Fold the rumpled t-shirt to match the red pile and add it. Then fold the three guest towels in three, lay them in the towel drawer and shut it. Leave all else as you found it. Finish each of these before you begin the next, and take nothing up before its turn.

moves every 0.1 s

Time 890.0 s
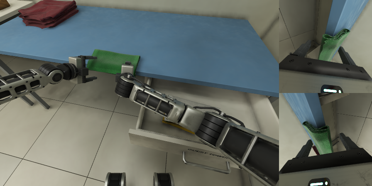C553 R484608365492549587490586451087e552584283 L443608374542549576511414549087e389557271 E500552

R501499504513500498500 L501499504513500497500
R501498504513500497495 L501498504513500497496
R501497504513500497500 L500497504513500497500
R501497503513500497495 L500497503513500497495
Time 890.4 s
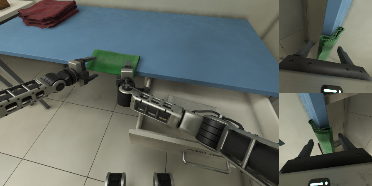C553 R484607367493533594493594467083e552586282 L443607375544533583507406534083e391564267 E500552

R501497503513500497500 L501497503513500497500
R500496503512500497500 L500497503512500497500
R499498501507499498500 L500498502508500498500
hold
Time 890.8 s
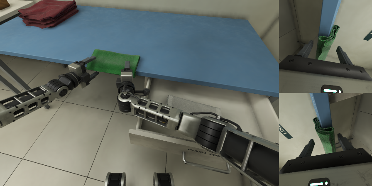C553 R485606368494517598497598483078e552586281 L443606376545517588504402517078e394569266 E500552

R501500500501500500500
hold
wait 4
L501500500
R501500500
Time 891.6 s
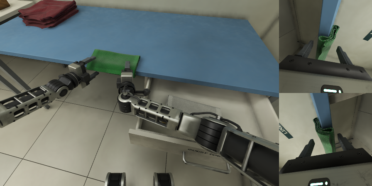C553 R485606368494517598497599483078e552586281 L443606376545517588504402517078e394570266 E500552

hold
hold
hold
R499498499500500500490 L500497500500500500490
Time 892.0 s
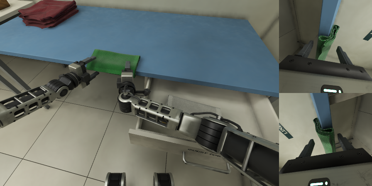C553 R485606368494517598497599483077e552586281 L443606376545517588504402517078e394570266 E500552

R499495498500500500486 L499494499500500500486
R499495497 L499495497
R500497497500500500496 L499497496500500500496
R500498496 L499498496
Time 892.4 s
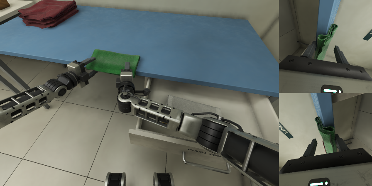C553 R485604366494517598497599483060e552587281 L443604375545517588504402517060e393570264 E500552

R499498496500501500494 L499497496500500500494
R499498496 L499497495
R499497495500500500494 L499498495500500500494
R499498495 L499498496
